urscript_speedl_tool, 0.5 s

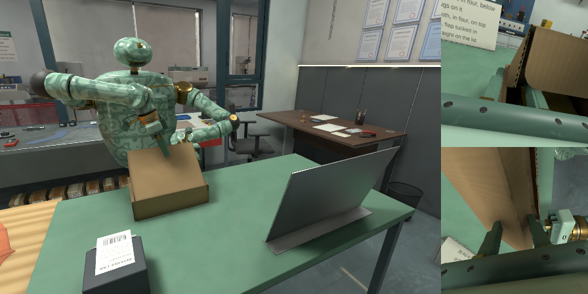R -203 293 758, 30 95 11, -41 2 91, 44. L -105 356 806, 40 11 -91, -92 -1 -40, 36. Base. Camera 475, 0 34 94, 100 -1 0

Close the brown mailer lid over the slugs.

speedl(in_tool([0.005, 0.013, 0.017, 0.13, 0.08, -0.03]), a=5) # right
rq_move(158) # right
speedl(in_tool([0.010, -0.133, -0.029, -0.23, -0.13, 0.24]), a=5) # left
rq_move(173) # left
set_base([0.000, 0.000, 0.000])
